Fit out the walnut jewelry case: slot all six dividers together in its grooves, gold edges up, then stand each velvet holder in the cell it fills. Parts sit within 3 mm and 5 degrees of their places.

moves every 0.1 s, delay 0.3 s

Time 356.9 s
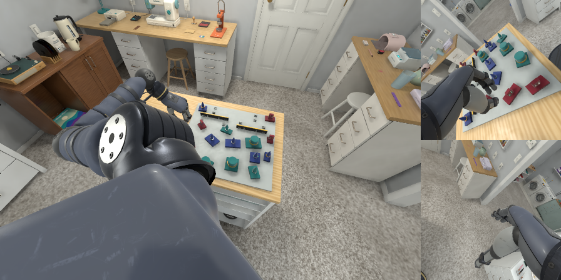C553 R613556261500600500588500548096t515488623i521606624m504606625r487607622l472604602e613531175 L467636377503600502402503520014t515468625i524439625m506439625r490459566l479461559e412588312 E562554

R500521500e500522500 L500521500e500522500
R500520500e500521500 L500520500e500521500
R500517500e500517500 L500516500e500518500
Re500509500 L500508500e500510500
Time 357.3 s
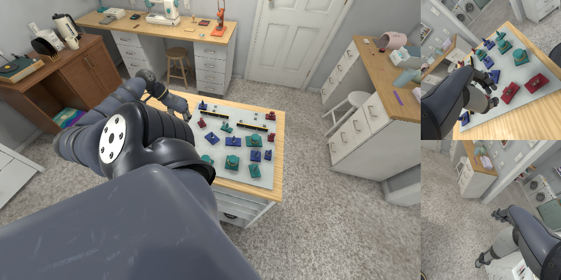C553 R613556262500600500588500548096t515488623i521606624m504606625r487607622l472604602e613530175 L467636377503600502402503520014t515468625i524439625m506439625r490459566l479461559e412587312 E562554

R500501499 Le500502500
L500500499
hold
R500501500
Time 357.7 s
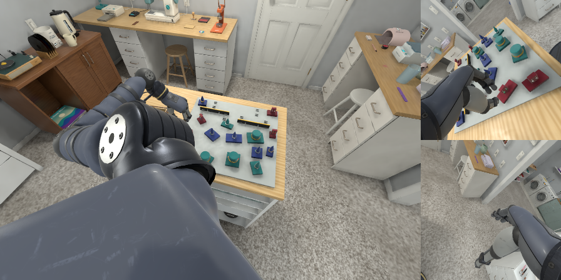C553 R613556262500600500588500548096t515488623i521606624m504606625r487607622l472604602e613531175 L467635377503600502402503520014t515468625i524439625m506439625r490459566l479461559e412588312 E562554

E501499
E514494
E538483
E560472
E567469
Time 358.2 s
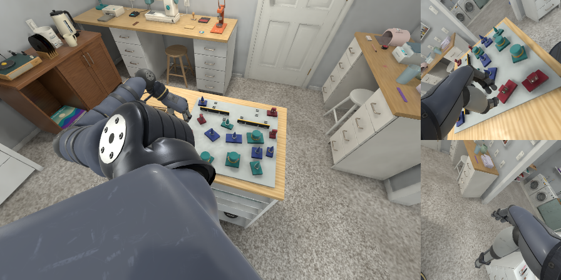C553 R613556261500600500588500548096t515488623i521606624m504606625r487607622l472604602e613531174 L467636377503600502402503520014t515468625i524439625m506439625r490459566l479461559e412588312 E562554

E551476
hold
hold
hold
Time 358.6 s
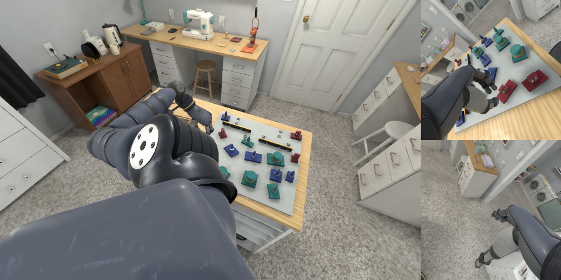C548 R616558237500600500596500529096t515488623i521606624m504606625r487607622l472604602e599532151 L497637379504600501408503540014t515468625i524439625m506439625r490459566l479461559e430590327 E573549

hold
hold
hold
L505496503500496500500
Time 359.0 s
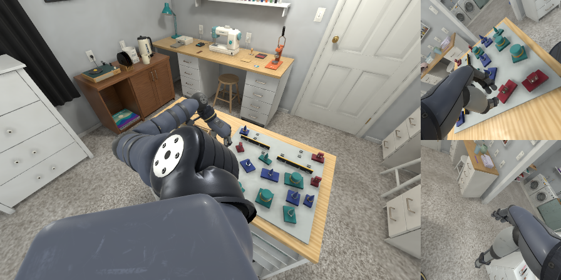C545 R616559224500600500598500520096t515488623i521606624m504606625r487607622l472604602e590533141 L512638378504600501413503549014t515468625i524439625m506439625r490459566l479461559e440591333 E579546

L511493506500492500500
L518494510500486500500
L524497513500481500500
L527498515500478500500
L527499515500476501500
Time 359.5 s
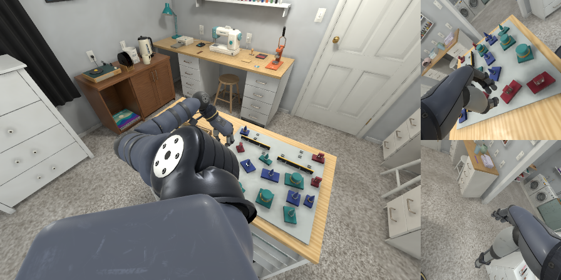C545 R616559224500600500598500520096t515488623i521606624m504606625r487607622l472604602e590533141 L515637380504600501409503541014t515468625i524439625m506439625r490459566l479461559e441591334 E579546

L527500514500475501500
L526500514500475500500
L525499514500475500500
L525500514500475500500e510500509
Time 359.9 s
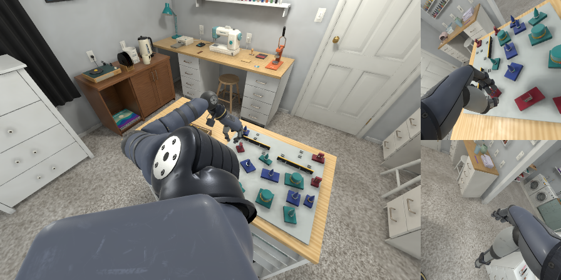C545 R616559224500600500598500520096t515488623i521606624m504606625r487607622l472604602e590533141 L527636386502600501400502508014t515468625i524439625m506439625r490459566l479461559e445592336 E579546

L525501514500475500500
L525502513500476500500
L525504513499475500500
L525507514499475500500
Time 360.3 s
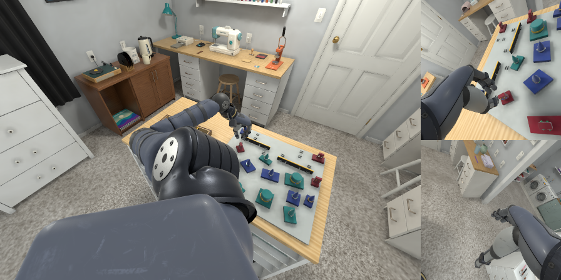C545 R616559224500600500598500519096t515488623i521606624m504606625r487607622l472604602e590533141 L538636393501600501404501471014t515468625i524439625m506439625r490459566l479461559e449593340 E579546

L527511515500475500500
L527515516500475500500
L526521516500477500500
L524526514500481500500
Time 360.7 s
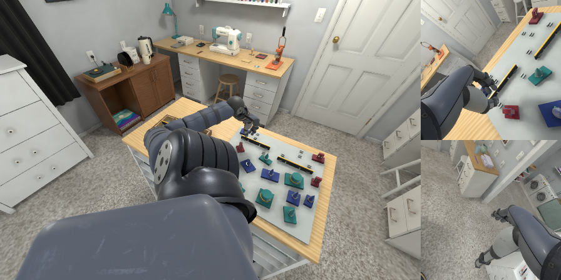C545 R616559224500600500598500519096t515488623i521606624m504606625r487607622l472604602e590533141 L549639399500600500422500438014t515468625i524439625m506439625r490459566l479461559e458595344 E579546

L516526508500488500500
L508521503500494499500
L502511500
L499503500
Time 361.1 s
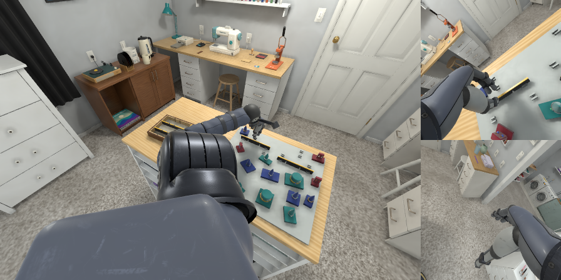C545 R616559224500600500598500519096t515488623i521606624m504606625r487607622l472604602e590533141 L559648405500600500444499417014t515468624i524439625m506439625r490459566l479461559e473601347 E579546

hold
hold
L500507498
L499513497500501501500
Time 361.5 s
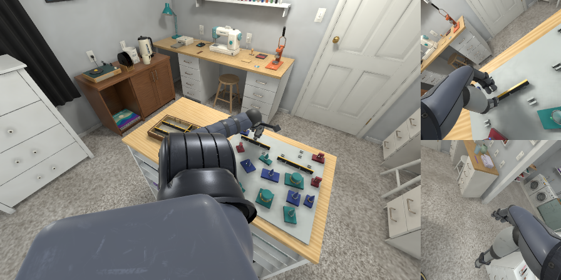C545 R616559224500600500598500520096t515488623i521606624m504606625r487607622l472604602e590533141 L561653406500600500447500415014t515468625i524439625m506439625r490459566l479461559e477604346 E579546

L499514498
L500512500
L500507500
hold
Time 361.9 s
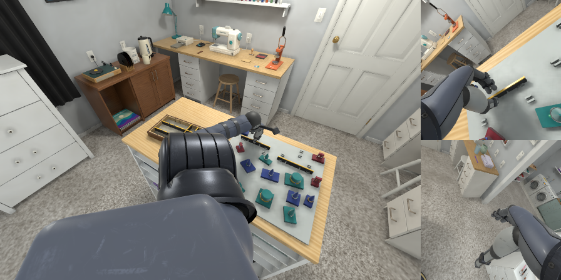C545 R616559224500600500598500520096t515488623i521606624m504606625r487607622l472604602e590533141 L560656405500600500446499416014t515468625i524439625m506439625r490459566l479461559e477605345 E579546

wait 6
Lt500495500i500504500m500505500
hold
Lt500495500i500504500m500505500
Lt500495500i500504500m500505500
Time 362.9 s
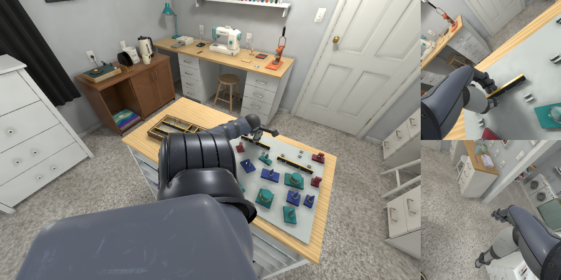C545 R616559224500600500598500519096t515488623i521606624m504606625r487607622l472604602e590533141 L560659405500600500446500416014t515468625i524439625m506439625r490459566l479461559e477606344 E579546

Lt500495500i500504500m500505500
Lt500497500i500504500m500503500
Lt500500499i499505500m500500499
Lt500494498i499501499m500503498
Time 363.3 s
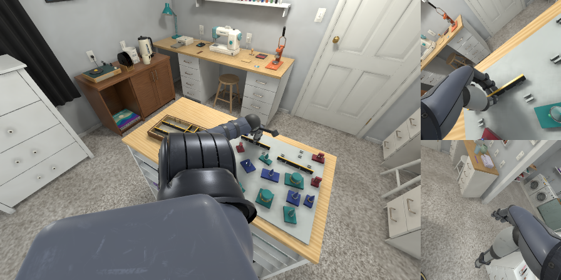C545 R616559224500600500598500519096t515488623i521606624m504606625r487607622l472604602e590533141 L560659405500600500446500416003t515462625i524443625m506445626r490459566l479461559e477606344 E579546

Lt500490497i499501499m500504498r500500497l500500498
Ll501500497
Lt501492498i499502499
Li499503499r500500497l501499497
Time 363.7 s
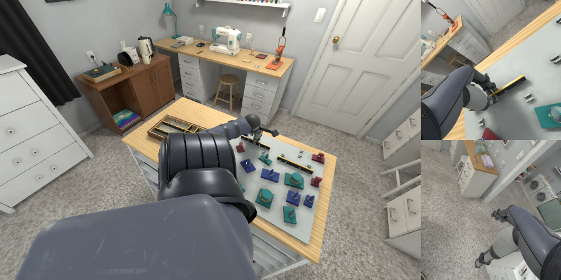C545 R616559224500600500598500520096t515488623i521606624m504606625r487607622l472604602e590533141 L560659405500600500446500416001t515463625i524446626m506446625r490459566l479461559e477606344 E579546

Lm499505498
hold
Lr500499498l500499498
L499495500
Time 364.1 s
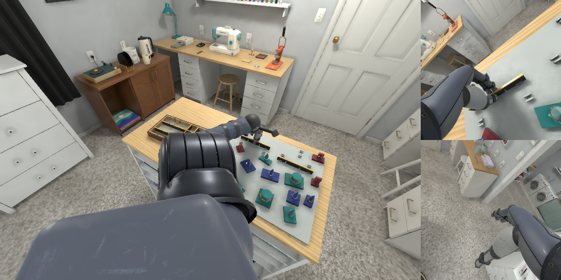C545 R616559224500600500598500519096t515488623i521606624m504606625r487607622l472604602e590533141 L560659405500600500446500416000t515461625i523445625m507445626r490459562l479461556e477606344 E579546

L498485501500499500500
L489478503500496500500
L473475506500491500500
L457478509500485500500
